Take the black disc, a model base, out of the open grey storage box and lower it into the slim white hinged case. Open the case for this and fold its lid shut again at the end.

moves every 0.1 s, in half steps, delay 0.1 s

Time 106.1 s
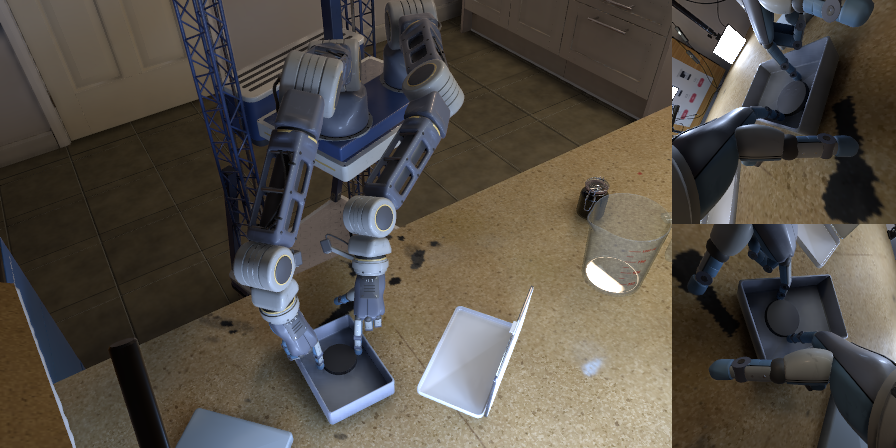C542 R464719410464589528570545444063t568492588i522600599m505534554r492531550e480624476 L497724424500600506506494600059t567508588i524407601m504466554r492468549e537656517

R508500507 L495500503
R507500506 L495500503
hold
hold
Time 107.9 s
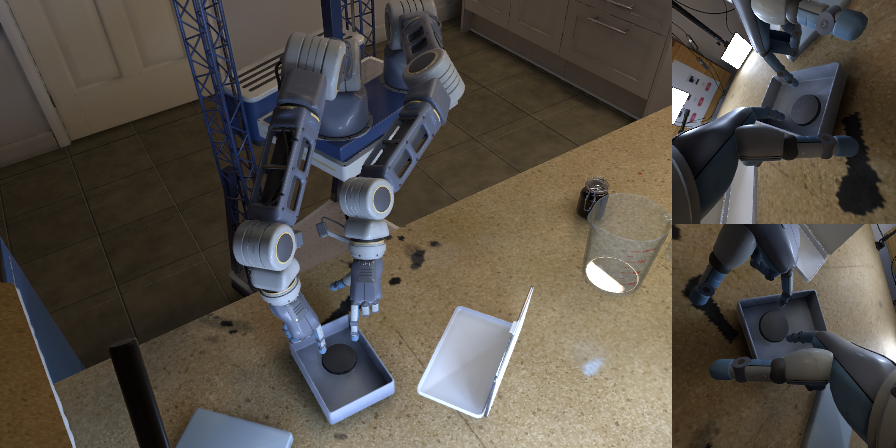C542 R466708411464589528570546445063t568492588i523601599m505534554r492531550e482618479 L496714424500600506506494600059t567508588i524407601m504466554r492468549e537650518

R485524495 L503522505
R486532498 L505532506
R494532500 L505536506
R499530502 L503532505
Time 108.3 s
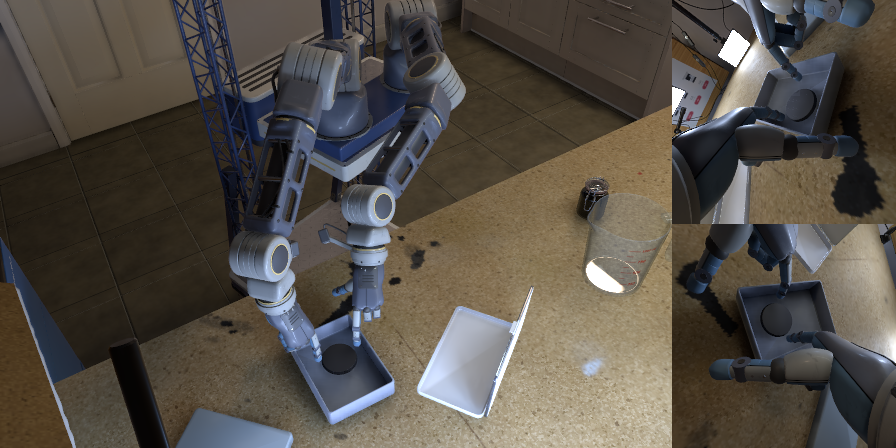C542 R463714410464589529570546445063t568492588i523601599m505534554r492531550e480621478 L497719424500600506506494600059t567508588i524407601m504466554r492468549e538652518

R501524502e507516492 L501524502
R501514502 L499514502
R501504502 L499506502
R503500505 L499500502
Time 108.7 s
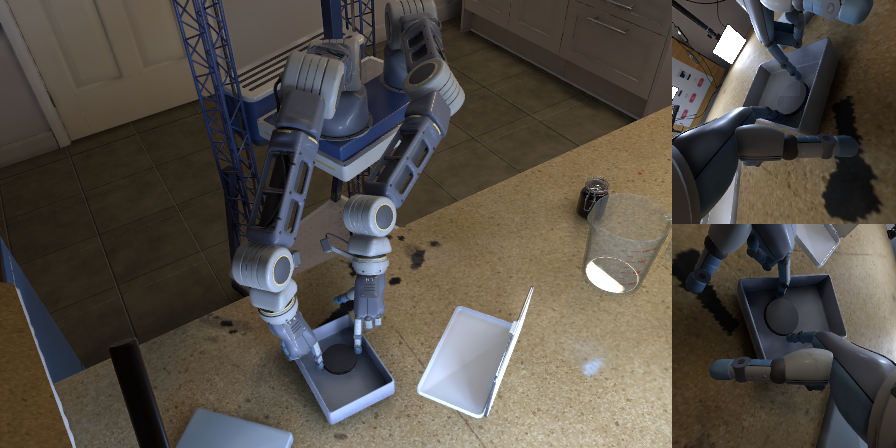C542 R463718410464589529570546445063t568492588i523601599m505534554r492531550e481625476 L497724424500600506506494600059t567508588i524407601m504466554r492468549e538656517

R505498506 L498498501
R505498504 L496498501
R505498504 L496498501
hold
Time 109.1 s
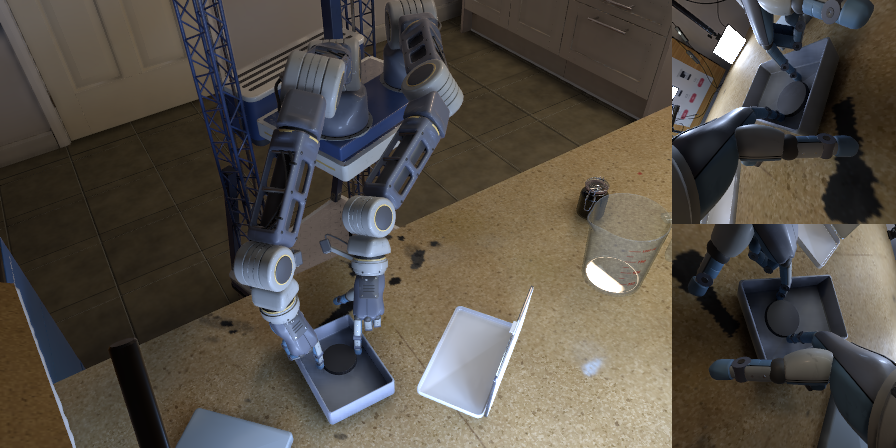C542 R464719410464589528570546445063t568492588i522600599m505534554r492531550e481624476 L497724424500600506506494600059t567508588i523408602m504466554r492468549e537656517

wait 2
R501496504
R501494504 L497496503
R501492502 L497492503
R501490502 L499490504
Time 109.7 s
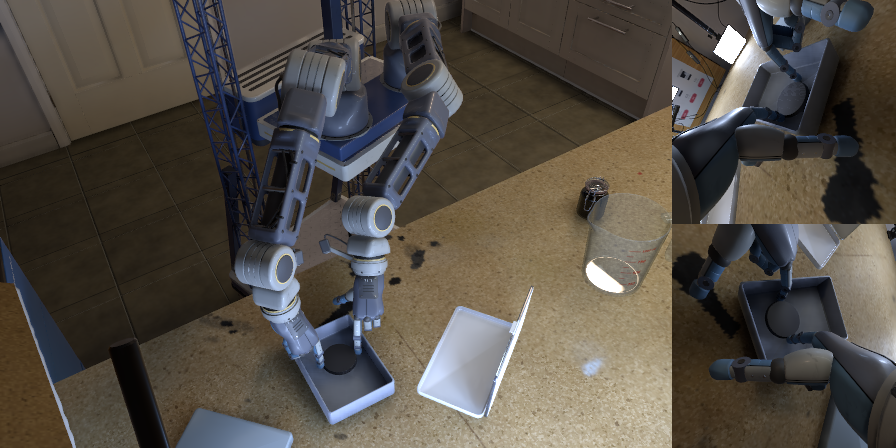C542 R464718411465589528570545444062t568492588i521599599m505534554r492531550e481624476 L497724424500600506505494600058t567508588i523408602m504466554r492468549e537656517

R499486502 L499486502
R499486502 L499486502
R499490502 L501490502
hold
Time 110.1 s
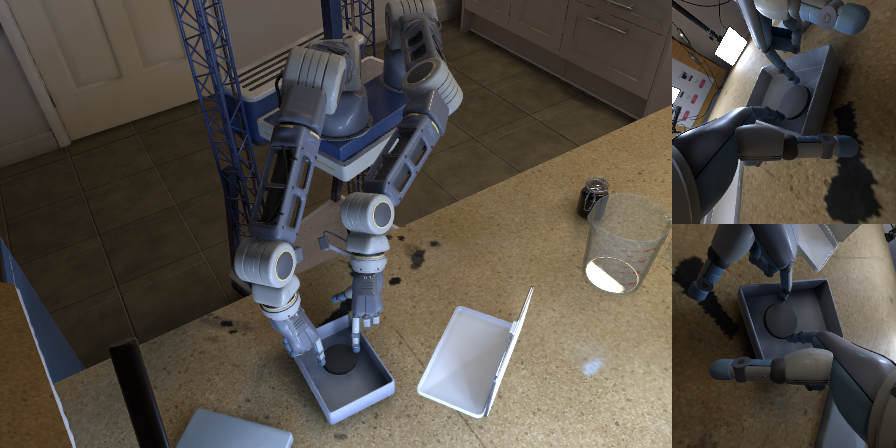C542 R465716411464589528570545445063t568492588i523600599m505534554r492531550e481623477 L496722424500600506506494600059t567508588i524407601m504466554r492468549e537655517

hold
hold
R498492499506500508500 L501494502507500498500
R499488496514500517500 L503492505511500497500
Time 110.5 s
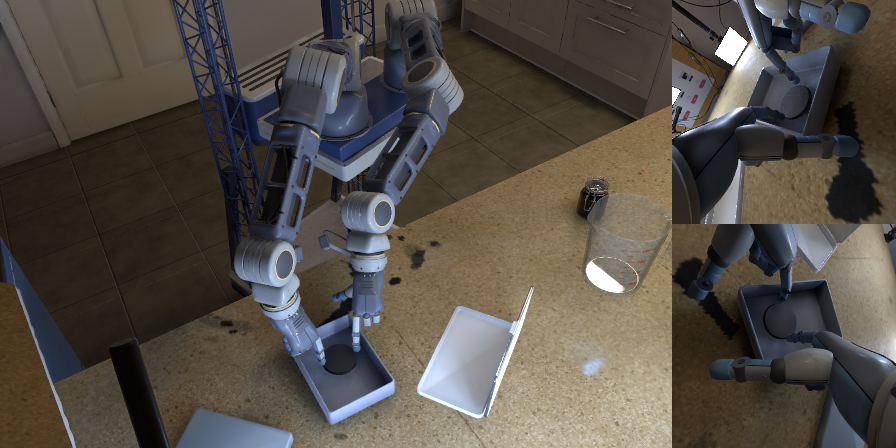C542 R464716411464589529569546445063t568492588i523601599m505534554r492531550e481623477 L497722424500600506506494600059t567508588i524407601m504466554r492468549e537655517

R500488492515500521500 L503492505513500500500
R500492494513500519500 L503494505513500500500
R501500498509500511500 L500504506
R500510500 L501512504
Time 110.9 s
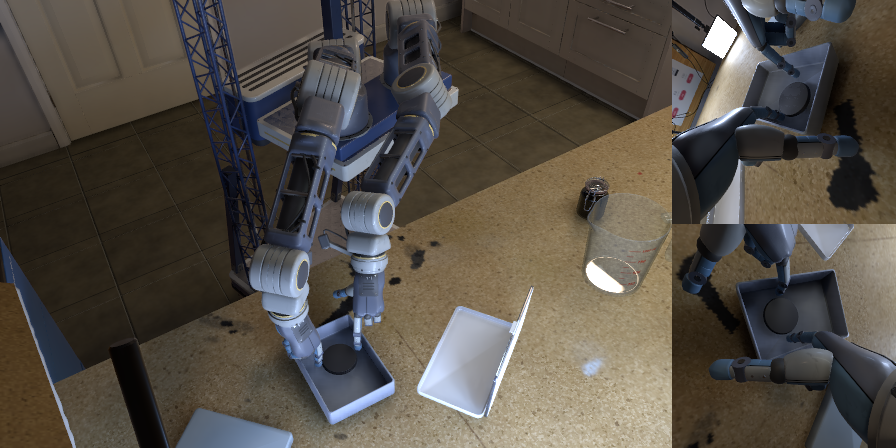C542 R464714409452579538562561451063t568492588i523601599m505534554r492531550e487629474 L497721425501599516506484599059t567508588i524407601m504466554r492468549e532657517

R499512502 L501510502500500500500
R499508504 L499508502
R503502503 L498502501
R507502506 L495502503
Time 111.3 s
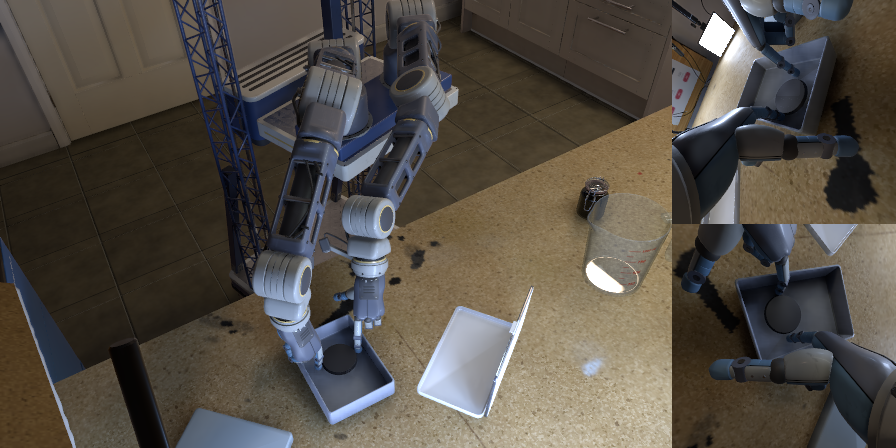C542 R464716409452579538562562451063t568492588i523600599m505534554r492531550e487631473 L497723425501599516506484599059t567508588i524407601m504466554r492468549e531659517

R508502507 L493502502
R507500506 L493502502
R505500506
hold
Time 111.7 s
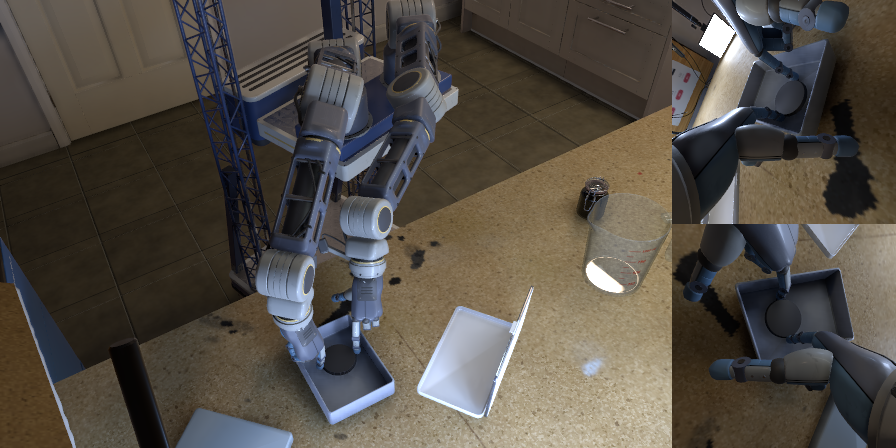C542 R465716409452579538562561451062t568492588i521599599m505534554r492531550e488631474 L496723424501599516506484599059t567508588i523408601m504466554r492468549e529660517

L499502504
hold
hold
hold
R503500505 L497502503
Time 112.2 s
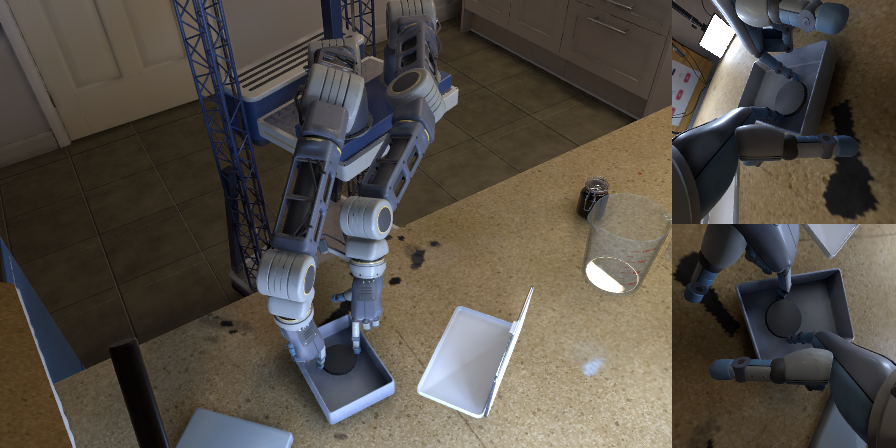C542 R465716409452579538562561451062t568492588i521599600m505534554r492531550e488630474 L496723424501599515506485599058t567508588i523408602m504466554r492468549e529660517

R503496505 L497498503
R503492505 L496494505
R501486504 L496486505
R501482504 L499482504
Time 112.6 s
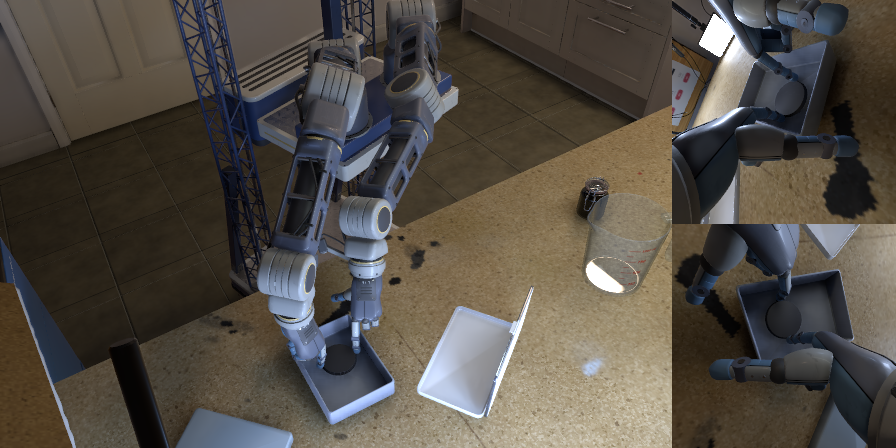C542 R466715410452579539561562451062t568492588i521599600m505534554r492531550e489630474 L496722424501599516506484599058t567508588i523409602m504466554r492468549e528660517

R501486502 L499486504
hold
hold
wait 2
R494472500 L503484503
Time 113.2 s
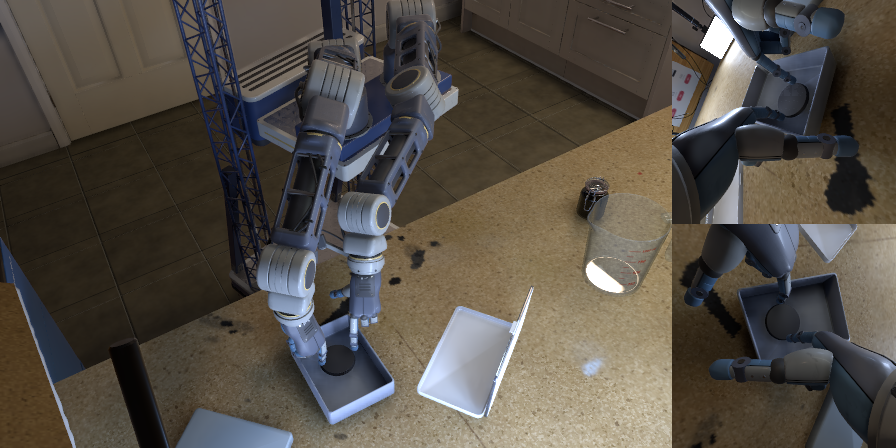C542 R466714410452579539562562451063t568492588i523601599m505534554r492531550e489629474 L496720424501599516506484598059t567508588i524407601m504466554r492468549e528659517

R490450497496502499500 L503470503
R497456495490508493500 L507462504498500499500
R507476496483514487500 L512462508496500501500
R514490496478516483500 L525468514489500501500
